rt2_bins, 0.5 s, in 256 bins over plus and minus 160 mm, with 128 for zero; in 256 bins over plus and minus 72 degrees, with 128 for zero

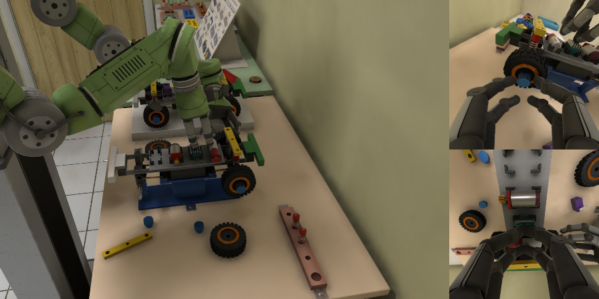R 351 -68 164, 17 0 -99, 0 100 0, 0, tips 19 -4 144, 18 5 144, -18 5 146, -18 -4 146. L 419 51 79, 1 -90 -43, -96 -13 24, 28, tips 19 22 147, 18 -22 146, -18 -14 145, -18 14 145. Base. Camera 281 -809 670, 14 80 -58, 99 -17 0

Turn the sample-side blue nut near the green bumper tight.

0 128 128 128 128 128 128 255 128 128 128 128 128 128 128 128 128 128 128 128 124 128 130 132 161 137 247 128 120 126 128 139 125 128 137 125 128 119 125 128 128 128
